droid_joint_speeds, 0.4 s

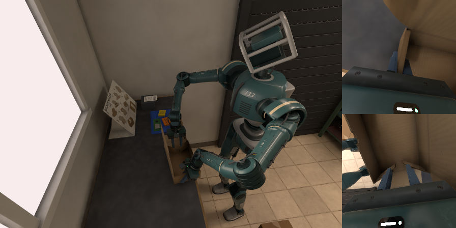R joints 82 25 -102 92 85 -64 -24, 463 -47 84, 3 18 -98, 100 1 3, 38. L joints 85 35 -124 106 36 -55 99, 490 161 31, 52 1 -86, 0 -100 -1, 10. Torso joints 498. Base. Camera 610 671 944, -13 -76 -64, -97 22 -6

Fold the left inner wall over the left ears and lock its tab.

[0.01, 0.01, 0.00, 0.03, -0.01, 0.00, 0.02, 0.64, 0.08, 0.05, 0.02, 0.11, 0.06, -0.06, -0.03, 0.92, 0.000, 0.000, 0.000, 0.000]
